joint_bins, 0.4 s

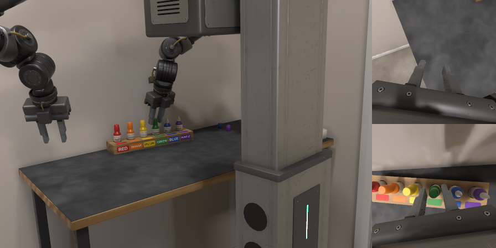R joints 72 24 -110 83 -46 -30 140, 593 -192 92, 37 2 -93, 6 -100 0, 32. L joints 53 55 -79 116 -55 -32 95, 450 274 148, 29 -24 -93, -63 -78 0, 38. Torso joints 870. Base. Camera -593 719 425, 72 -65 -23, -68 -74 -4

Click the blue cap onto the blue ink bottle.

133 132 130 142 118 124 138 75 128 128 128 128 128 128 128 88 128 128 128 128
